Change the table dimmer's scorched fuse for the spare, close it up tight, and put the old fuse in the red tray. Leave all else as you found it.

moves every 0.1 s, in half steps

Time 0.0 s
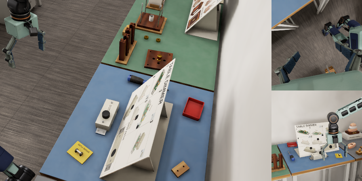C549 R408679437491599493448490415138e366577377

hold
B500501500
B501504500
B502507500
B503511500
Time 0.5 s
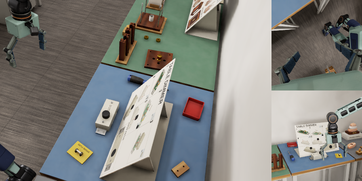C549 R409679439491599493448490415138e367577378

B504515500
B506518499
B507521499
B507524500
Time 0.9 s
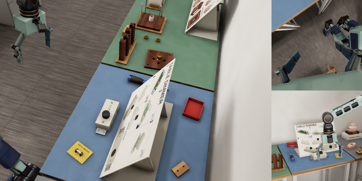C549 R414679444491599493448490415138e372577384

B507528500
B508530500
B509532499
B510533499
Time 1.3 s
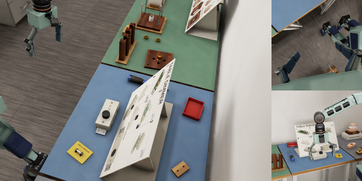C549 R423679454491599493448490415138e382577394

B510535499
B510537500
B511537500
B511538499
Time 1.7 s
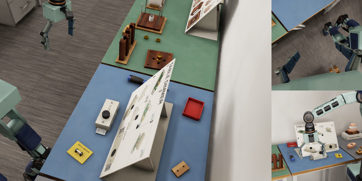C549 R435679466491599493448490415138e393577406

B511539499
B511539499
B511538500
B511537499
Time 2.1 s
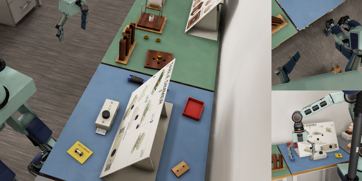C549 R447679479491599493448490415138e405577419

B510535499
B510534499
B509532500
B508530500
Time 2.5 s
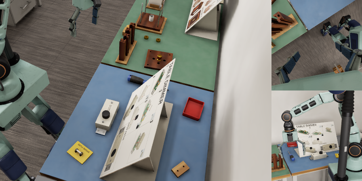C549 R458679490491599493448489416138e416577430

B508527500
B507524499
B506522499
B505519500
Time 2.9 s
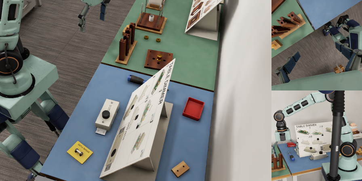C549 R466679499491599493447489416138e423577438

B504515500
B504511500
B503508500
B501505500
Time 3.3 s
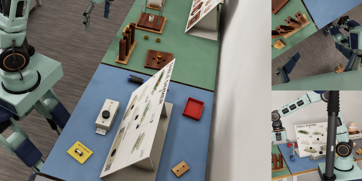C549 R470679503491599493447489416138e427577442

hold
hold
hold
hold
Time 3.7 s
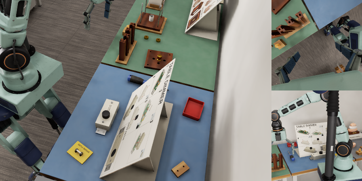C549 R470679503491599493447489416138e427577443

hold
R505502474500500500460
R510506444501500499460
R515506413503500497460
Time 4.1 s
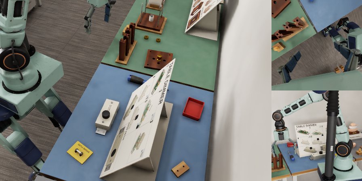C549 R471680495492599494447491415127e425575440

R519508390503500497460
R522508382503500497460
R523510377501500499460
R521510379500500497460
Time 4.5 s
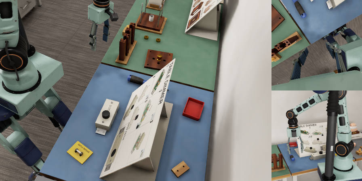C549 R476682469494600496447494415070e415572431

R523510377500500497469
R521510379500500497500
R521512379500500497500
R523514377500500497500
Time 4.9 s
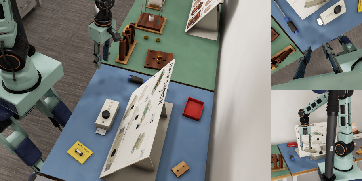C549 R480685442496600498447496415046e410571426

R523516377500500497500
R523516380500500497500
R523518377500500497500
R523524380500500497500
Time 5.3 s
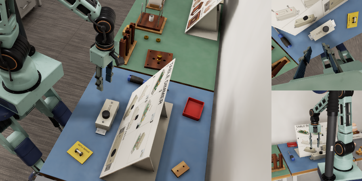C549 R485689415498600500447499415046e412571423

R521528389500500497500
R517526413500500497500
R511522440
R507512469
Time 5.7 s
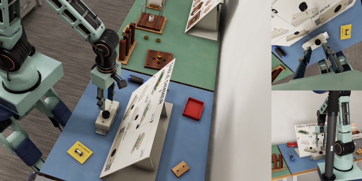C549 R488694398499600501447500415046e420573419

hold
R500500500
R499500501499500499500
hold
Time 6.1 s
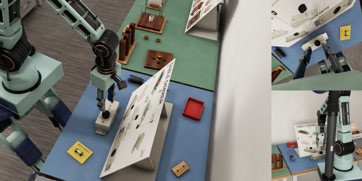C549 R488694397500600500447500415047e420573419

R501500501
hold
hold
R499522499
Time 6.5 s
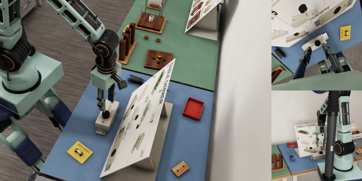C549 R488694397500600500447500415046e421573419

R496544499
R496554496
R497552497
R496548499
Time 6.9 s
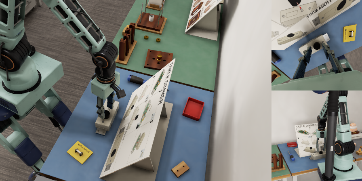C549 R487706397499600500447500415046e427575418

R499536499
R500518500
hold
hold
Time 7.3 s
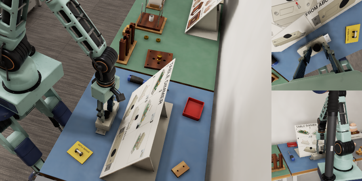C549 R487710397500600500447500415047e431576417

R500500500500502500460
R500500500500502500460
R500500500500500500460
R500500500500500500460
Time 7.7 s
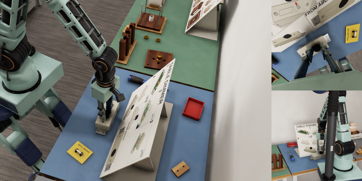C549 R487710397500600500447500415031e431576417

R500500500
hold
hold
hold
R500488500
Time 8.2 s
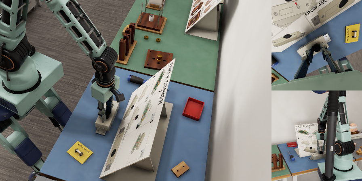C549 R487710397500600500446500416030e431576417

R500478503
R505470515
R513472533
R524484563
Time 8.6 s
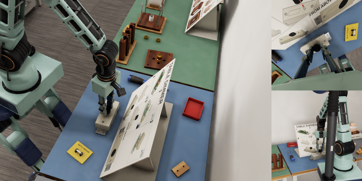C549 R488704400500600500446500416030e427574419

R532500589
R537510605
R537512605
R536516600
